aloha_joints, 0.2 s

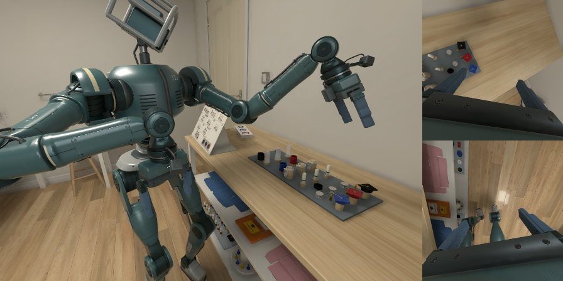R joints 70 48 -74 121 -101 97 -110, 379 -173 173, 0 0 -100, 0 -100 0, 110. L joints 71 -7 13 64 -20 -104 21, 676 255 339, 47 10 -88, 50 -85 17, 110. Torso joints 423. Base. Camera 756 -378 484, -67 65 -34, 71 70 -5
[1.231, -0.121, 0.222, 1.115, -0.345, -1.811, 0.370, 1.00, 1.221, 0.841, -1.296, 2.111, -1.765, 1.697, -1.915, 1.00, 0.423, 0.000, 0.000, 0.000]

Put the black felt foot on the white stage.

[1.292, -0.143, 0.417, 1.137, -0.567, -1.749, 0.346, 1.00, 1.221, 0.841, -1.296, 2.111, -1.765, 1.696, -1.915, 1.00, 0.424, 0.000, 0.000, 0.000]
